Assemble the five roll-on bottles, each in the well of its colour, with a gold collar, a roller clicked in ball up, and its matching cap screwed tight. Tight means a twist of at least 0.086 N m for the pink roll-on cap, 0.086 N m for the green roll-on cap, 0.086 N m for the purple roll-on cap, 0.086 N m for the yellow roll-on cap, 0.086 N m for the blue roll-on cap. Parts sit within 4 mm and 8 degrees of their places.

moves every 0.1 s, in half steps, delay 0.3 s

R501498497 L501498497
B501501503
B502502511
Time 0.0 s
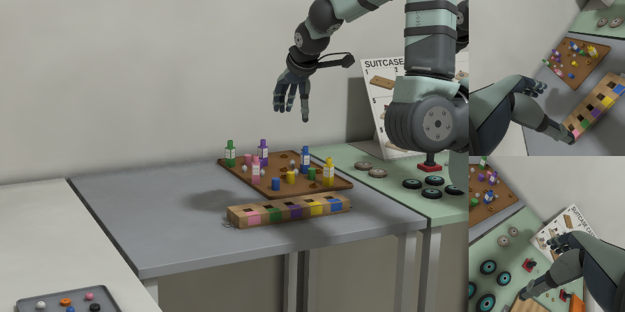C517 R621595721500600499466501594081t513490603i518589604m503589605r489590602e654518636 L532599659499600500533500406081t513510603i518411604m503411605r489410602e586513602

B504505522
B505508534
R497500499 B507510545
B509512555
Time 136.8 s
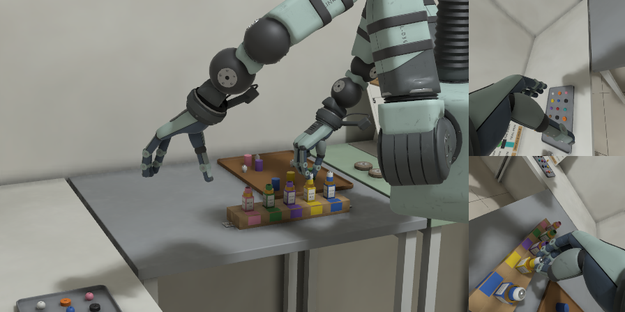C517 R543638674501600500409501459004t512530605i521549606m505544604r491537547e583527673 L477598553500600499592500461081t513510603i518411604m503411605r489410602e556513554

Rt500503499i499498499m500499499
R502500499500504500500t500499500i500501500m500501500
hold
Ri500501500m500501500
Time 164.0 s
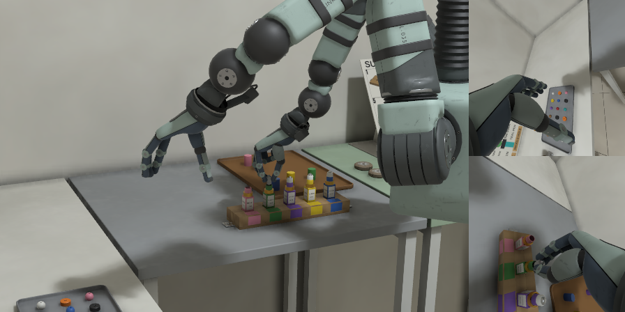C517 R519637663501600499407501536006t512528604i520545606m505548605r492536547e566524643 L477598553500600499592500461081t513510603i518411604m503411605r489410602e556513554

hold
hold
R504504501
R504510501
R502514499
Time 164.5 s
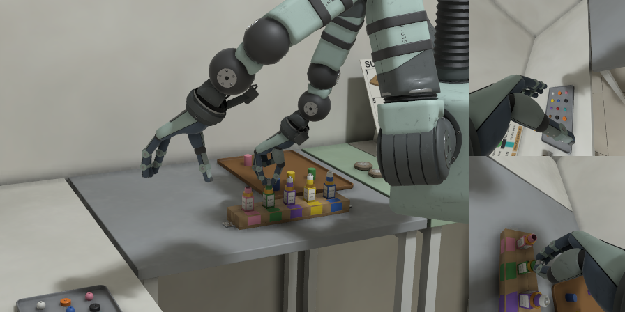C517 R518639663501600499407501536006t512528604i520545606m505548605r492536547e565525644 L477598553500600499592500461081t513510603i518411604m503411605r489410602e556513554

R502516499
hold
hold
R503502501
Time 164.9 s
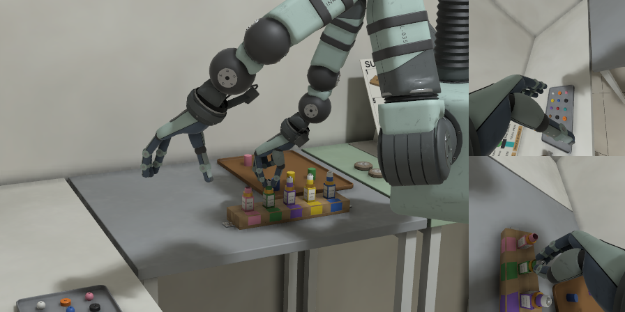C517 R519640663500600500407500536006t512527604i520544605m505547605r492536547e563526645 L477598553500600499592500461081t513510603i518411604m503411605r489410602e556513554

R504494501
R504490501
R502486499
hold
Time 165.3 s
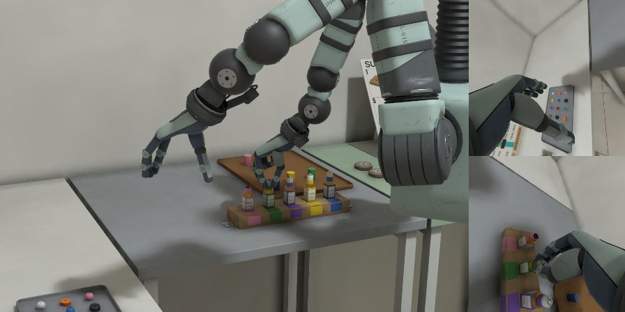C517 R518640663500600500407501536006t512527604i520544605m505548605r492536547e564526644 L477599553500600499592500461081t513510603i518411604m503411605r489410602e556513554

hold
hold
hold
R503506501
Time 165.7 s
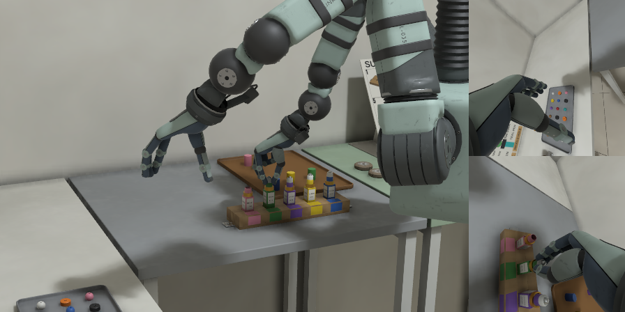C517 R519638663501600499407501536006t512527604i520544606m505548605r492536547e565525644 L477598553500600499592500461081t513510603i518411604m503411605r489410602e556513554

R503512501t501508498i499496499m500496498
R502508499500502500500t500503499i500499499m500499499
R502502499500504500500t500499500i500500499m500501500
Ri500501500
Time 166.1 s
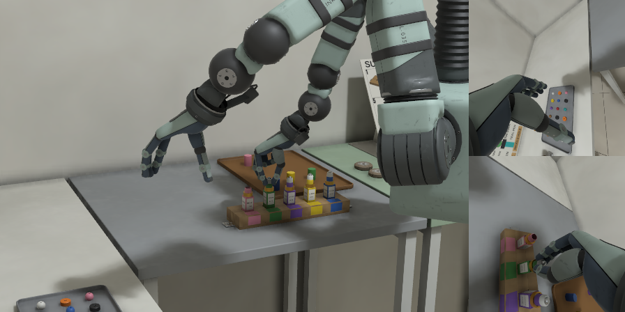C517 R519639663501600499407501536006t512527604i520544606m505548605r492536547e565525644 L477598553500600499592500461081t513510603i518411604m503411605r489410602e556513554

Rt500499500m500501500
Rt500499500i500501500m500501500
R502498499t500497500i500503500m500503500
R502486499t501493500i500510500m500508500r500499502
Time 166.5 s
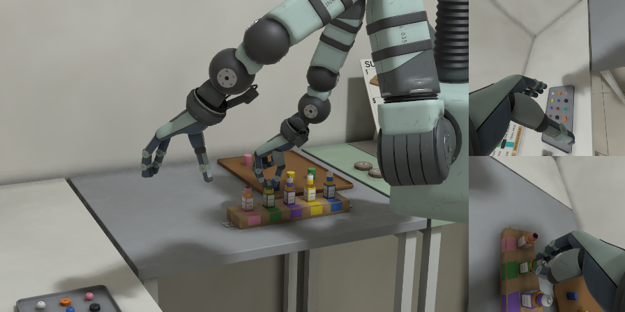C517 R519640663501600499407501537009t512526604i520546606m505549605r492536547e564526644 L477598553500600499592500461081t513510603i518411604m503411605r489410602e556513554

R503472501i499513499m500508500r500499504
R502466512500502500500t501496500i500510500r500498505
R501468529500506500500t500499500i500504500m500502500r500499505
R498474562500512500500t500502500r500499504
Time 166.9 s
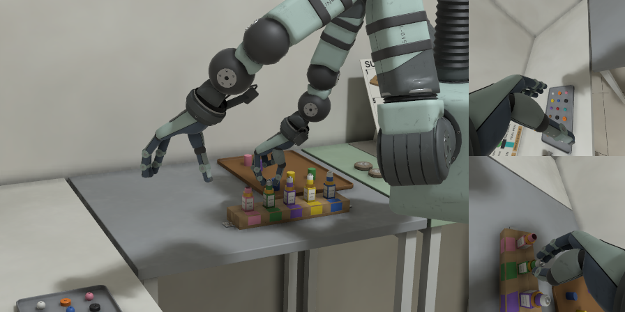C517 R519638663501600499407501537018t512522604i520551606m505554605r492535548e565525643 L477598553500600499592500461081t513510603i518411604m503411605r489410602e556513554

R497482592500516500500r500500503
R498488611500518500500
R497492615500520500500
R499496614500520500500
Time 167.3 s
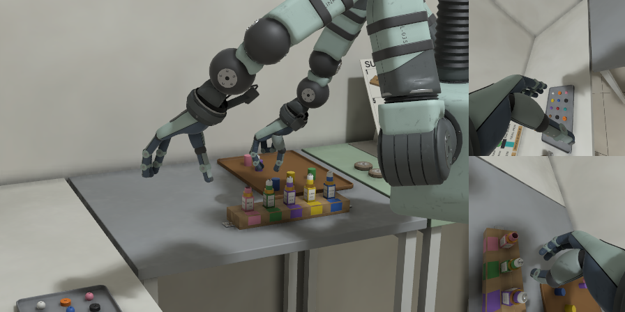C517 R518632672501600499410501543025t513520604i520558605m505558605r492534554e570522645 L477598553500600499592500461081t513510603i518411604m503411605r489410602e556513554

R499498614503520501500
R499500614503520501500
R496502613500520500500
R496506613500520500500
